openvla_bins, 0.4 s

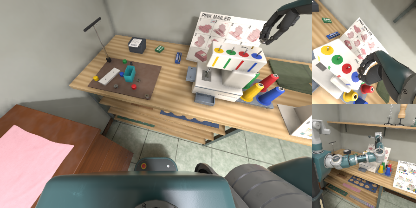R 447 -265 418, 1 52 86, 7 -86 51, 19, tips 15 27 125, 24 63 125, 6 60 125, -10 43 57, -22 42 51. Base. Head 0 59. Camera 542, 0 -52 -86

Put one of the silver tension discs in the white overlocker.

138 141 136 128 124 121 11 128 129 127 128 128 128 128 128 128 128 128 128 128 128 128 128 128 128 128 128
